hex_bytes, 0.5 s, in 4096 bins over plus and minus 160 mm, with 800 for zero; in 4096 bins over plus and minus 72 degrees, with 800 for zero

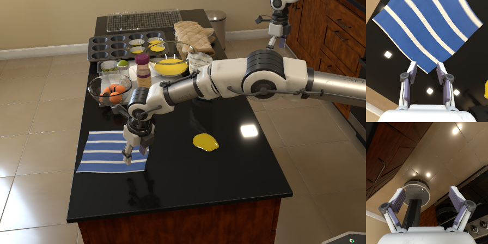R 363 726 1491, 0 100 0, 61 0 79, 96. L -166 747 881, -21 95 22, 71 0 70, 47. Camera 1725, -2 58 81, 100 3 0

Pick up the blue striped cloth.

7FA8027FD8008008000008007FA9677FE80D808A4D
